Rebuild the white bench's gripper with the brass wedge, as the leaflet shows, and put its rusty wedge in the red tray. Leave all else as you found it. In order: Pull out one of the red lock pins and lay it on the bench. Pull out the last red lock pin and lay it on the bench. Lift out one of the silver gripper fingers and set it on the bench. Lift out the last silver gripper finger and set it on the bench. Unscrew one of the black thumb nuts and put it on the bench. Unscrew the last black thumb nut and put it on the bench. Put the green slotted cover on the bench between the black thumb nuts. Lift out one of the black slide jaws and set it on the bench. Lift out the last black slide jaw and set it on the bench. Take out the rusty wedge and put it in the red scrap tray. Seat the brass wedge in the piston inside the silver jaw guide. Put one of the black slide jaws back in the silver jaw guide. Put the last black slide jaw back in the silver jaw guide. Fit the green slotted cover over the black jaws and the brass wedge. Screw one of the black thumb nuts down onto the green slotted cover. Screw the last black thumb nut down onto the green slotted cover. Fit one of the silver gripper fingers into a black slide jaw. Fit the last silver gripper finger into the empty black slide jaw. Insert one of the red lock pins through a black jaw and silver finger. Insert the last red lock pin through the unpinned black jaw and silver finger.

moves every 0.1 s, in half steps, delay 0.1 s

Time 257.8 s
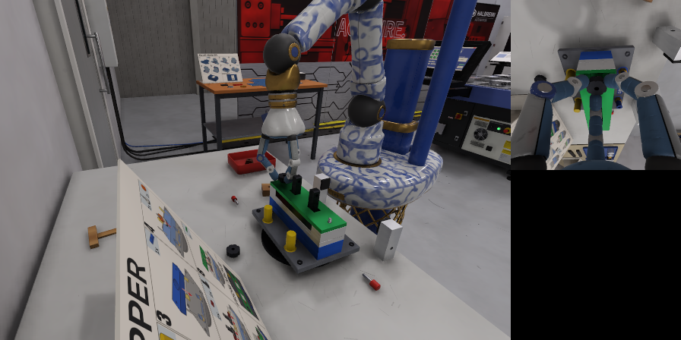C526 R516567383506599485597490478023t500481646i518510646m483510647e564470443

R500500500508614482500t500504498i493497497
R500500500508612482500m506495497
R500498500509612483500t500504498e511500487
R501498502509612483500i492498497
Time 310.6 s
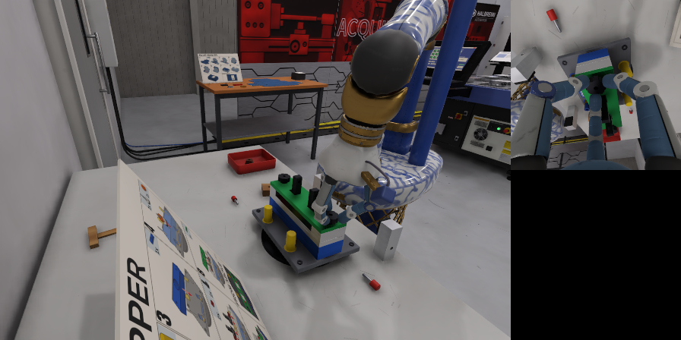C526 R533567345493599515411487543022t500482646i517509646m483509646e580490402

R499500503492614518500
R499500503492612518500
R498502501491604517500t500503499i495499498m505496498
R498502501494564510500t500501500i498500500m501499500
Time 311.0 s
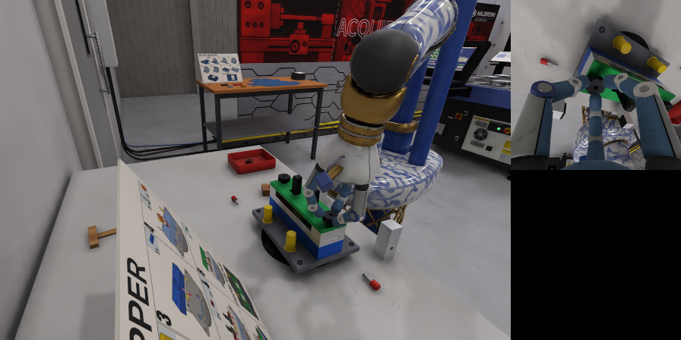C526 R533567345493599515473483595021t500482646i516510646m483509646e584492400

R500502500499514503500t500499500i501500500m499500500
R500504500504456495500i502501500m499500500e498498501
R500504500506412487500t500498500i503501500m498501500
R500502500509392483500t500498500i503501500m498501500
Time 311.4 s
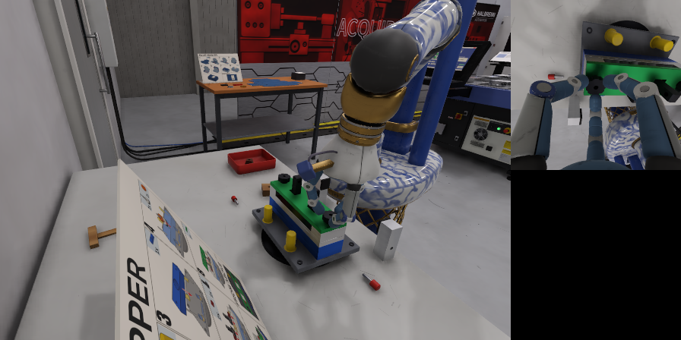C526 R533567345493599515488484598024t500480646i516510646m482509646e586493399

R498500501508388482500i502501500
R498498501508388482500m500501499
R501500502508388482500t500499500i501501500m500501500
R500500500509388483500
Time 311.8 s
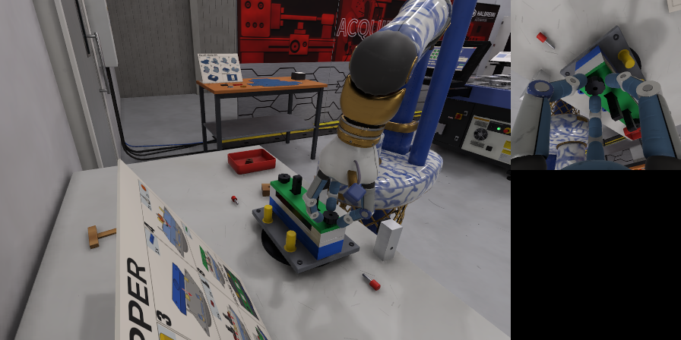C526 R533567345493599515420486558029t500478646i519512646m480510646e581491402

R500500500509388483500t500499500i501500500
R500498500508388482500
R500498500508388482500e484494509
R500500500508388482500t500499500
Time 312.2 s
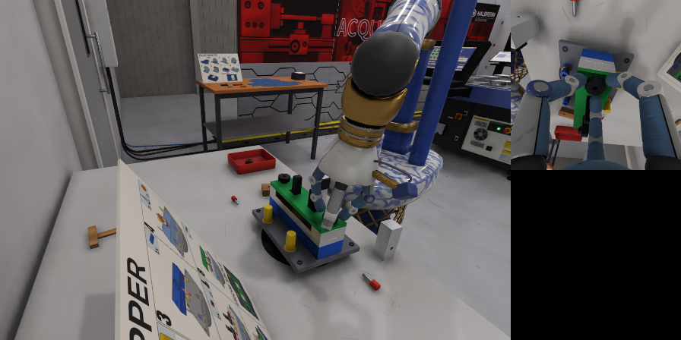C526 R533567345493599515402496480030t500477646i520512646m480511646e576489405

R500502500508388482500m499501500
R498500501508388482500
R501498502509388483500
R500498500509388483500
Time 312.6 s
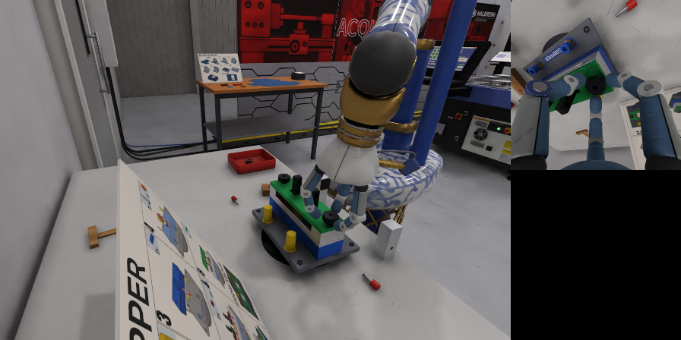C526 R533567345493599515448509415031t500476646i520512646m479512646e572488407

R500500500509390483500
R500500500508390482500
R500500500508388482500
R500500500508388482500
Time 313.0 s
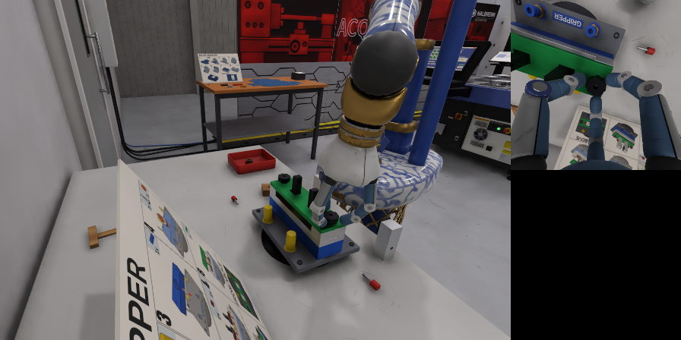C526 R533567345493599515538516409032t500476646i520512646m479512646e567487409

R500500500509388483500
R501500502509388483500
R501500502508388482500e487502505
R500500500508388482500
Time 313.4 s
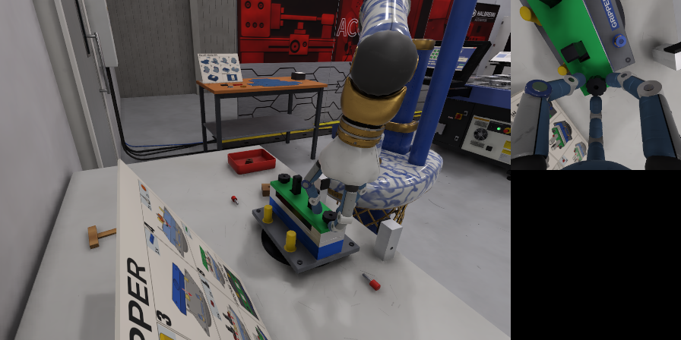C526 R533567345493599515594512467032t500476646i520512646m479512646e563487410

R500500500508388482500t500502500i498499500m502499500
R500500500509388483500t500504500i496498500m504498500
R498500501507396484500t500504500
R500500500503434489500t500504500i496497500m504498500
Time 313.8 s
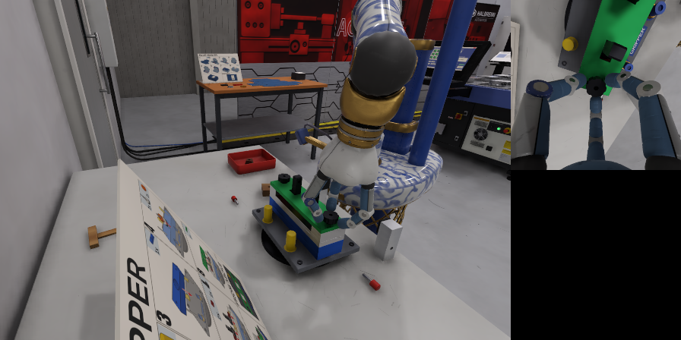C526 R533567345493599516593501537028t500478646i519511647m481511646e560488411

R500500500500474496500t500504500i500499500m504498500
R500500500500496500500t500501500i499498499m501499500
Rt500503498i494495497m505497497
R500500500500508500500
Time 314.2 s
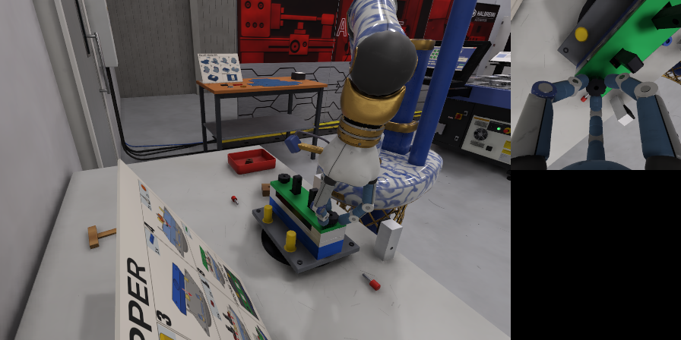C526 R533567345493599515578496563024t500481647i518512647m483510647e558488412

R500500500497546506500m504498498
R500498500495588515500i495496498
R500498500492608518500
R500498500492610518500t500504498i493498497m504496498
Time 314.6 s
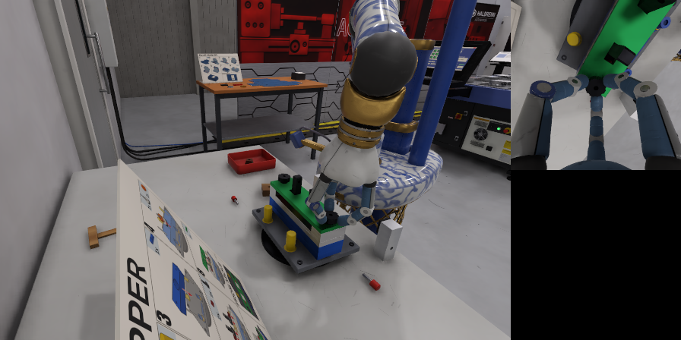C526 R533567345493599515594501535023t500480646i517510647m484511646e560488411

R500498500491612517500t500505498m504495498
R499500498491614517500i492498497m504494497
R497500499492612518500i493498497
R498500501492612518500
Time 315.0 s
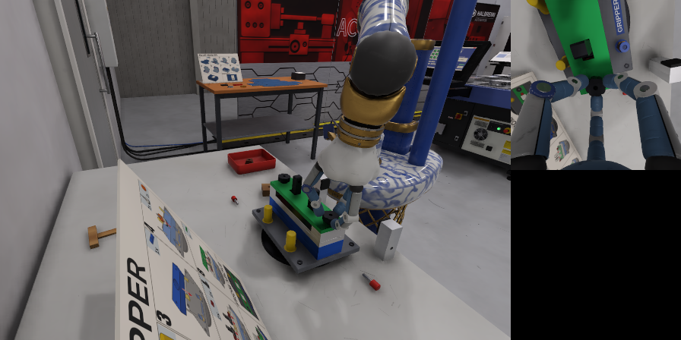C526 R533567345493599515589513455023t500481646i517510646m484511646e564487410

R500498500492612518500
R500498500492612518500
R498500501492612518500
R498500501491612517500e525502488
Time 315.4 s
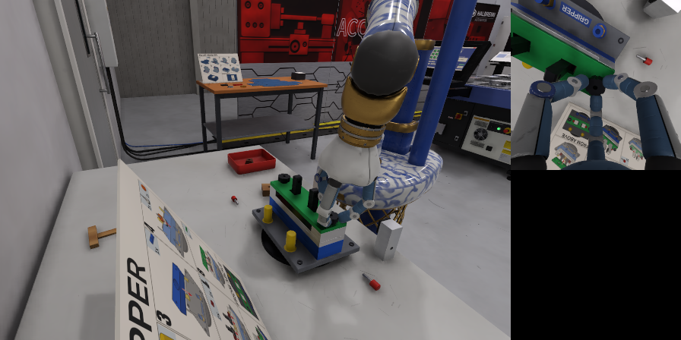C526 R533567345493599515526516405022t500481646i516510646m483510646e568487409

R498500501491612517500
R498500501492612518500
R498500501492612518500
R498500501492612518500
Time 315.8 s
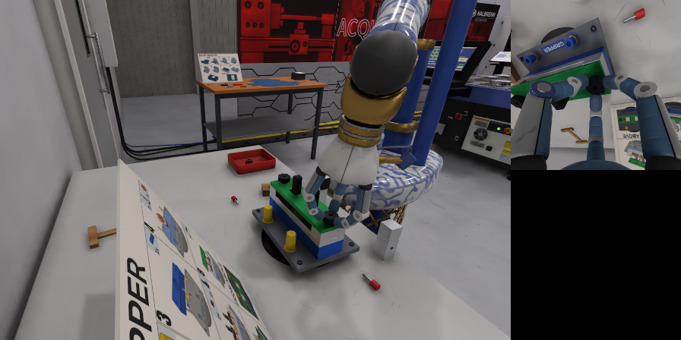C526 R533567345493599515446509416022t500481646i516510646m483510646e573488406

R500500500492612518500
R500502500491612517500
R500502500491612517500
R498500501492612518500
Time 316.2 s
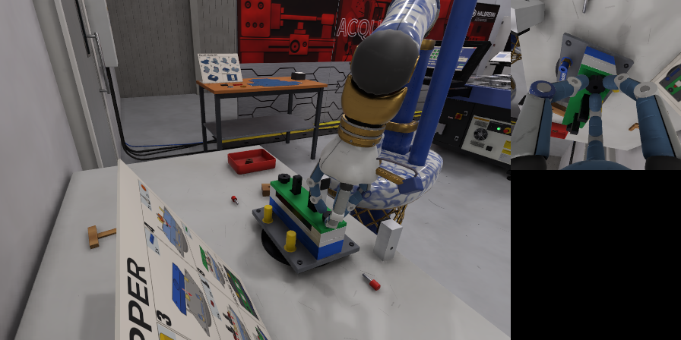C526 R533567345493599515402496483021t500481646i515510646m484508645e577489404

R500500500492612518500
R500502500492612518500i495496498m502497499
R498502501492612518500
R500502500492612518500e526514485
